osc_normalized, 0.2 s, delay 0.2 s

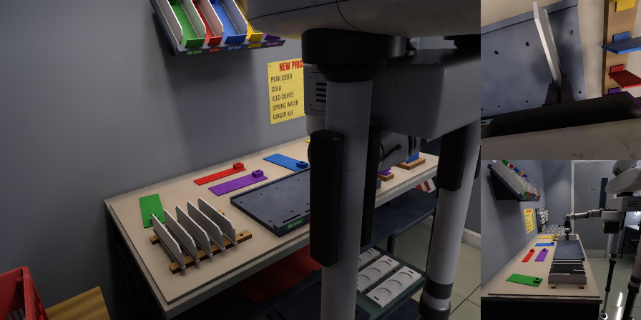R 535 -328 73, 0 1 -100, 0 -100 -1, 4. Base. Camera -126 440 484, 80 -48 -36, -54 -84 -9

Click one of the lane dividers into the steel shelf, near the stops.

[-0.002, -0.041, 0.000, 0.000, 0.000, 0.000, 1.00, 0.000, 0.000, 0.000]
